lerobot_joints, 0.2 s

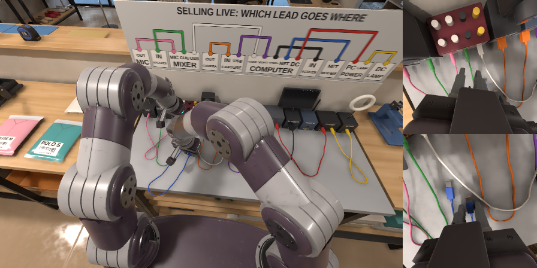R joints -46 26 26 87 -22 35 78, 411 99 19, 25 -6 -97, -25 -97 0, 25. L joints 0 19 25 89 16 31 -39, 534 158 75, 29 -14 -95, -45 -89 0, 24. Torso joints 643. Base. Camera 17 10 652, 61 7 -79, 11 -99 0
{"right_j1.pos": -45.6, "right_j2.pos": 26.5, "right_j3.pos": 25.7, "right_j4.pos": 87.1, "right_j5.pos": -22.5, "right_j6.pos": 35.2, "right_j7.pos": 77.7, "right_grip.pos": 27, "left_j1.pos": 0.0, "left_j2.pos": 18.8, "left_j3.pos": 25.2, "left_j4.pos": 88.9, "left_j5.pos": 15.7, "left_j6.pos": 31.2, "left_j7.pos": -39.1, "left_grip.pos": 25, "t1.pos": 643.4, "forward.pos": 0.0, "left.pos": 0.0, "turn_left.pos": 0.0}

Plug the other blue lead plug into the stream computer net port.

{"right_j1.pos": -45.6, "right_j2.pos": 26.6, "right_j3.pos": 26.1, "right_j4.pos": 87.1, "right_j5.pos": -22.8, "right_j6.pos": 34.6, "right_j7.pos": 78.1, "right_grip.pos": 27, "left_j1.pos": 0.0, "left_j2.pos": 18.8, "left_j3.pos": 25.2, "left_j4.pos": 88.9, "left_j5.pos": 15.8, "left_j6.pos": 31.2, "left_j7.pos": -39.1, "left_grip.pos": 25, "t1.pos": 643.4, "forward.pos": 0.0, "left.pos": 0.0, "turn_left.pos": 0.0}
